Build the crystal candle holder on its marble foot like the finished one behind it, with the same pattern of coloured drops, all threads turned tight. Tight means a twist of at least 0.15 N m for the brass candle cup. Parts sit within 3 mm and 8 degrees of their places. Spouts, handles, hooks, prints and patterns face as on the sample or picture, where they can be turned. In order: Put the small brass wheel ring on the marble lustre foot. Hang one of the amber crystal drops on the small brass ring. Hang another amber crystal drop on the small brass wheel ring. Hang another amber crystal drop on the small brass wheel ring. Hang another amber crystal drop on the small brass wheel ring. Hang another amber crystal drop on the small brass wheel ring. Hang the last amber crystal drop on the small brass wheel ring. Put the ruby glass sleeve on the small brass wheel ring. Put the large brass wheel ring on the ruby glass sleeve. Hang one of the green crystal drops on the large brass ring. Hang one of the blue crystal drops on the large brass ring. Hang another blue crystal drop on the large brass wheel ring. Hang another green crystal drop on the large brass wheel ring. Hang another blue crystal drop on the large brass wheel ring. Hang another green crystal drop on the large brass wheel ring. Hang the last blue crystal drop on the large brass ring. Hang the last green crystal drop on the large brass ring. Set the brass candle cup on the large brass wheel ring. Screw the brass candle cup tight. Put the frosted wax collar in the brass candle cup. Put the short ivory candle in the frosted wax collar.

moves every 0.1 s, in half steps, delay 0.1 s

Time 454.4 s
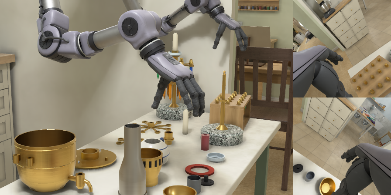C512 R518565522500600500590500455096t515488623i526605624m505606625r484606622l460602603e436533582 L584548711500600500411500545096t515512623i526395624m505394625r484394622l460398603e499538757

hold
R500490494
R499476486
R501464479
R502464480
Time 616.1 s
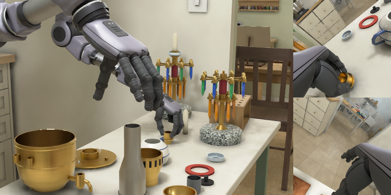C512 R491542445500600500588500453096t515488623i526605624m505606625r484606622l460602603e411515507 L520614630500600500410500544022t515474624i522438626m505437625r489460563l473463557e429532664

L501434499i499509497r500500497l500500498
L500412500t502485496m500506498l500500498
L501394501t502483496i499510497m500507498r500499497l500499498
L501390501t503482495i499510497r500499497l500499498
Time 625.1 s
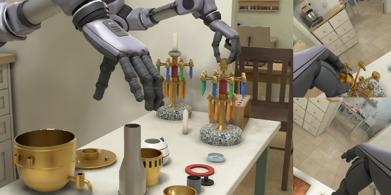C512 R491542445500600500588500453096t515488623i526605624m505606625r484606622l460602603e411515507 L568552642496600493411499545021t515474624i522438626m505437625r488457556l472460550e476520690

L497502500
L496500499
hold
L496500499
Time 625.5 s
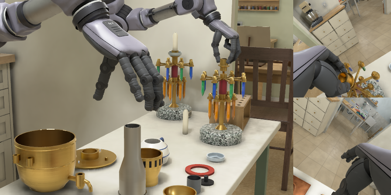C512 R491542445500600500588500453096t515488623i526605624m505606625r484606622l460602603e411515507 L568552642496600493411499545021t515474624i522438626m505437625r488457556l472460550e476521690

L496498502t504483495i499512495
L499500501
L501504501
hold
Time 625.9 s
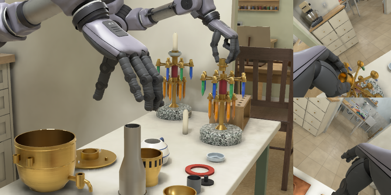C512 R490542445500600500588500453096t515488623i526605624m505606625r484606622l460602603e411515507 L567551642496600493411499545021t516474624i522438625m505437625r488457556l472460550e476521691

L500506500t502483496
hold
L500502500
L500500503
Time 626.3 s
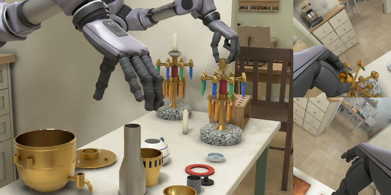C512 R491542445500600500588500453096t515488623i526605624m505606625r484606622l460602603e411514507 L567552642496600493411499545021t516474624i522439625m505438625r488457556l472460550e476521691

L499502504
L499504501
Lt501482496
L499506499
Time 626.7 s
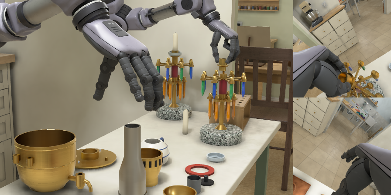C512 R491542445500600500588500453096t515488623i526605624m505606625r484606622l460602603e411515507 L567552643496600493411499545021t516474624i522439625m505438625r488457556l472460550e476520691

L499506501
L502504504
L501502501
L499502499
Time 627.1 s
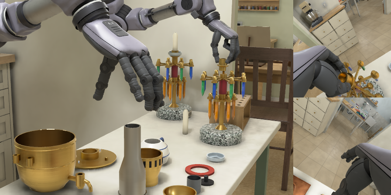C512 R491542445500600500588500453096t515488623i526605624m505606625r484606622l460602603e411515507 L568552643496600493411499545021t515475625i522439625m505438625r488457556l472460550e476520691

L497504497
hold
hold
L501504501
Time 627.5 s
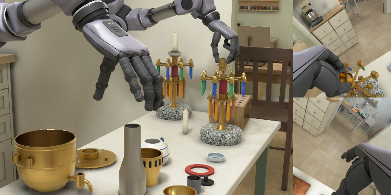C512 R491542445500600500588500453096t515488623i526605624m505606625r484606622l460602603e411515507 L567552642496600493411499545021t515475625i522439625m505438625r488457556l472460550e476521691

L504502504
L506502503
L504502501
L504500498
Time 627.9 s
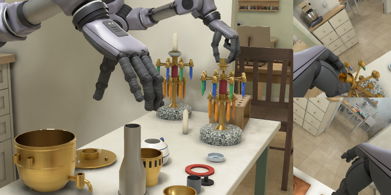C512 R491542445500600500588500453096t515488623i526605624m505606625r484606622l460602603e411515507 L568552643495600494411499545021t515475625i522439625m505438625r488457556l472460550e476520691

L503500497
L501498496
L501496496
L500498497
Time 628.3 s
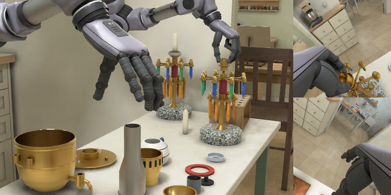C512 R491542444500600500588500453096t515488623i526605624m505606625r484606622l460602603e411515507 L568551642495600493411499545021t515474625i522439625m505437625r488457556l472460550e477520690

L499502499
L500506500
L500506500
L500508500
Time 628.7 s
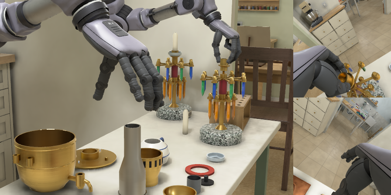C512 R491542445500600500588500453096t515488623i526605624m505606625r484606622l460602603e411515507 L568552642496600493411499545021t515474625i522439625m505437625r488457556l472460550e477521690

L497506503
L496502502
L497502500
hold
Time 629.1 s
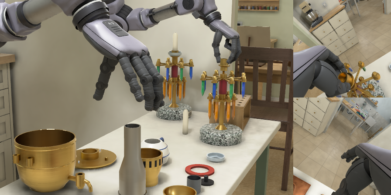C512 R491542445500600500588500453096t515488623i526605624m505606625r484606622l460602603e411515507 L568552642496600493411499545021t515474625i522439625m505437625r488457556l472460550e476521690

L500504500
L500506500
hold
hold
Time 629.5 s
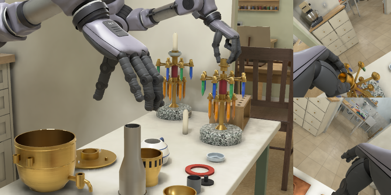C512 R491542445500600500588500453096t515488623i526605624m505606625r484606622l460602603e411515507 L568552642496600493411499545021t515474625i522439625m505437625r488457556l472460550e476521690

L494504500
L496502502
hold
L501504501
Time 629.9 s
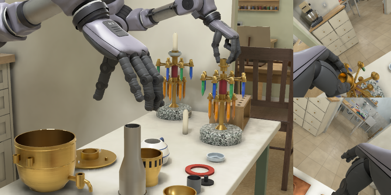C512 R491542444500600500588500453096t515488623i526605624m505606625r484606622l460602603e411515507 L568552642496600493411499545021t515474625i522439625m505437625r488457556l472460550e476521690

L500506500
Lt503482495i499511497
L496506502
L493502502
